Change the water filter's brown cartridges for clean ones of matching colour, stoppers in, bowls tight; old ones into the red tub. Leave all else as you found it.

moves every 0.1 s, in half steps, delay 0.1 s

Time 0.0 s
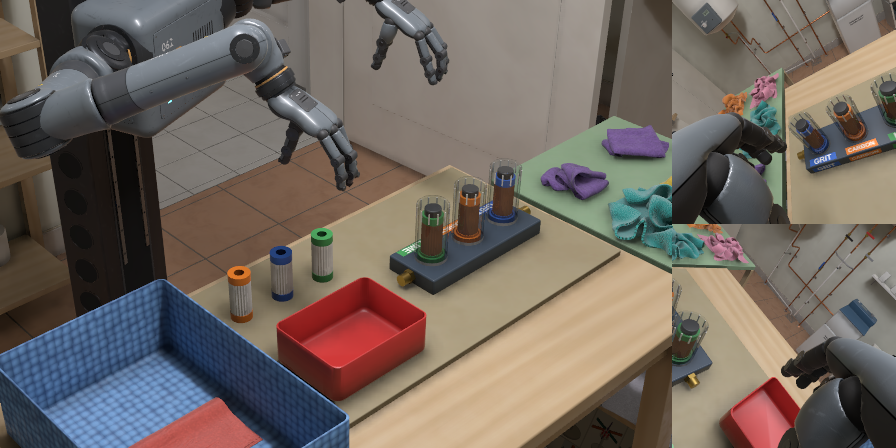C532 R493716638500600501589500454096t517487622i529606624m506607625r482607621e388692629 L533715723500600501411500546096t517513622i529394623m506393625r482393621e517701820

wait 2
Lr501511501
Lr504542495
Lr505562468
Lr503550450
Lr501522458
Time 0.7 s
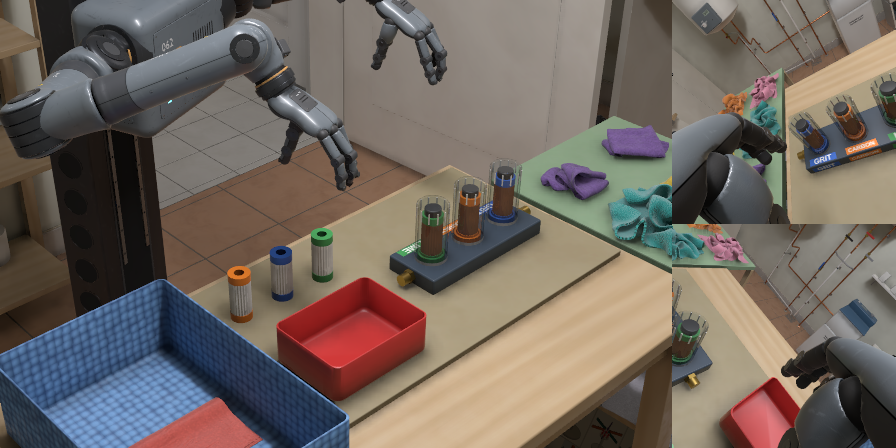C532 R493716638500600501589500454096t517487622i529606624m506607625r482607621e388692629 L533715723500600501411500546096t517513622i529394623m506393625r486439613e517701820

hold
Lr500501493
Lr500499495
hold
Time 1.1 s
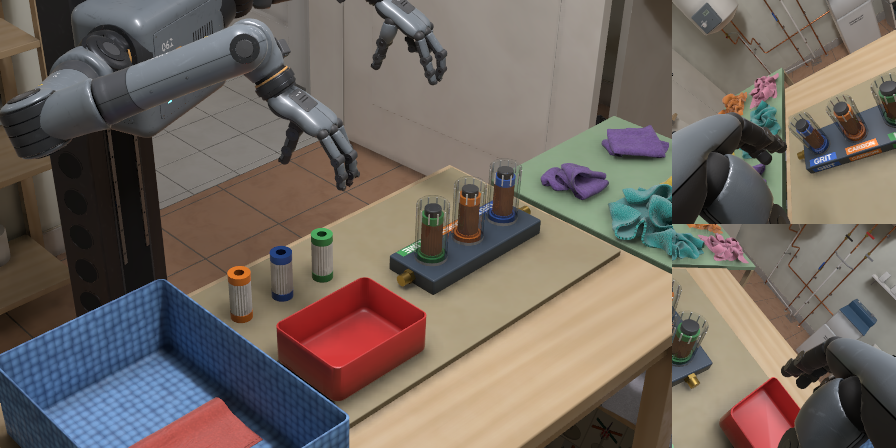C532 R493716638500600501589500454096t517487622i529606624m506607625r482607621e388692629 L533715723500600501411500546096t517513622i529394623m506393625r487460571e517702820

Rr501490501
Rr504458495
Rr505437468
Rr503450449
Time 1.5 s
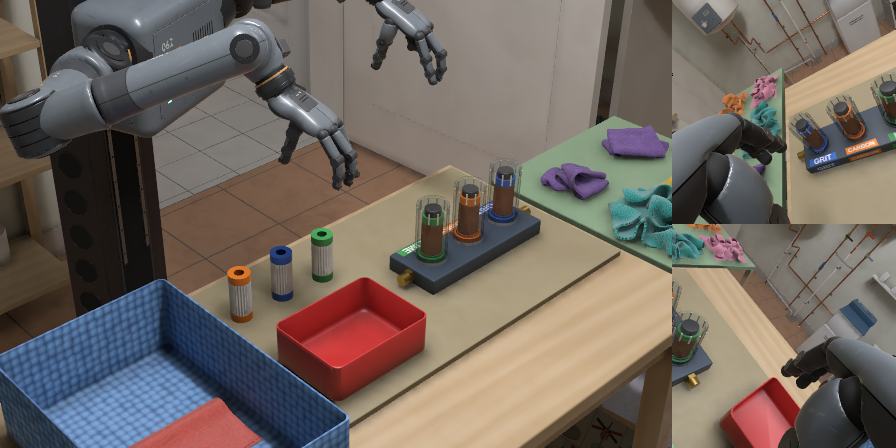C532 R493716638500600501589500454096t517487622i529606624m506607625r483599622e387692629 L533715723500600501411500546096t517513622i529394623m506393625r487459567e517702820

Rr501479455
hold
Rr500500493
hold
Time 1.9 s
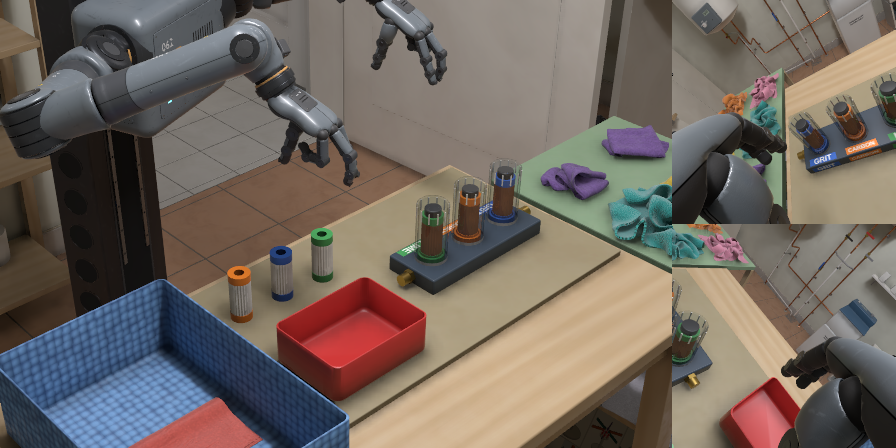C532 R493716638500600501589500454096t517487622i529606624m506607625r487540569e387692629 L533715723500600501411500546096t517513622i529394623m506393625r487459567e517702820

Rr500500499 B501500495
B505500483
B510500465
R500502494 L500502494 B515499449
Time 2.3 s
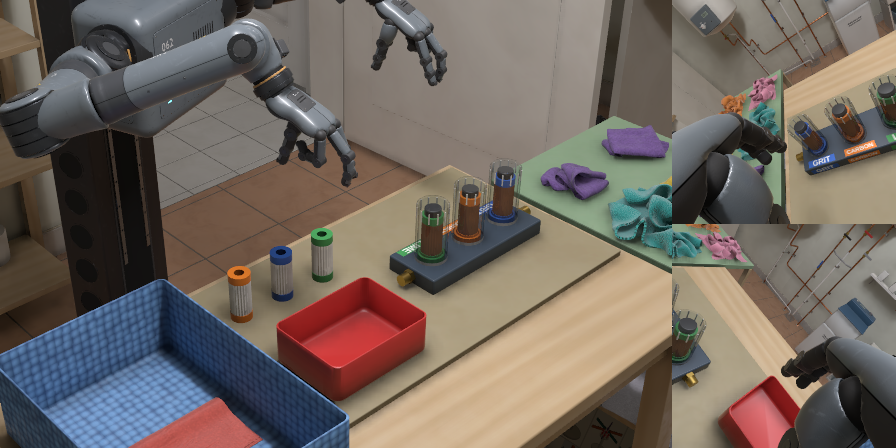C532 R492716637500600500588500452096t517487622i529606624m506607625r487540567e386692629 L533715721500600500412500548096t517513622i529394623m506393625r487459567e518702817

B518499438
R498502494 L500500494 B519499433
L499498498 B520499433
B519499435
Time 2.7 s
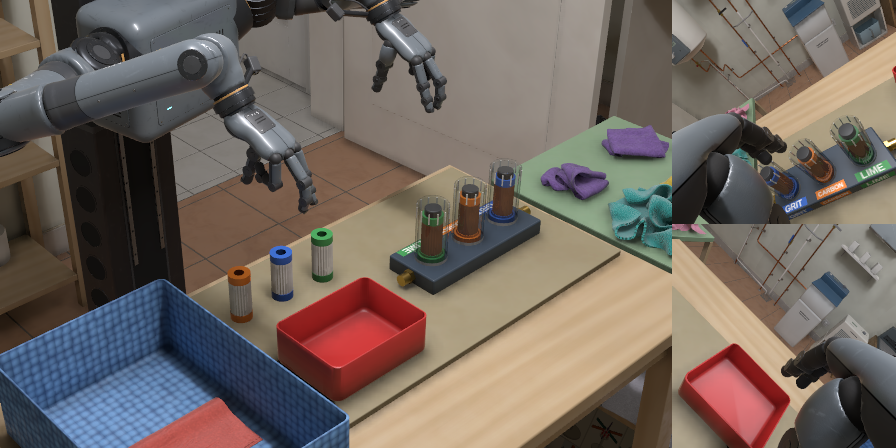C532 R475717618500600501578500438096t517487622i529606623m506607625r487540567e369692630 L531715694500600501422499562096t517513622i529394623m506393625r487459567e533702792

B516499443
B513499456
B509499472
R501498504 L502498506 B504500489
